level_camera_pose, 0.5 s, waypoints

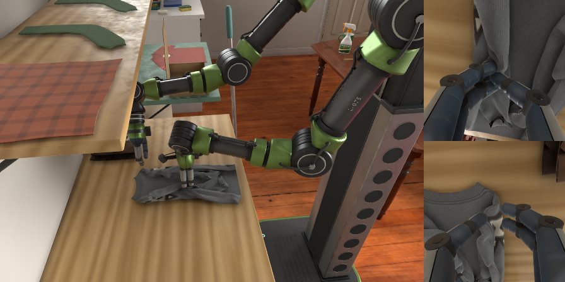R -254 713 816, 0 100 -1, -10 1 99, 18, tips 0 -18 145, 12 17 147, -12 17 147. L -87 743 721, 1 99 -12, -10 12 99, 0, tips 0 3 144, 12 -5 147, -12 2 145. Base. Camera 784, 0 61 79, 100 1 0
R436678454500600499490501599018t500500500i500500500m500500500 L478686430501599488490512599000t500500500i500500500m500500500 B500500500

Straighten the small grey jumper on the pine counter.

R436678454499600499490501599018 L479688431502599483490517598000t500472481i500527484m500520487
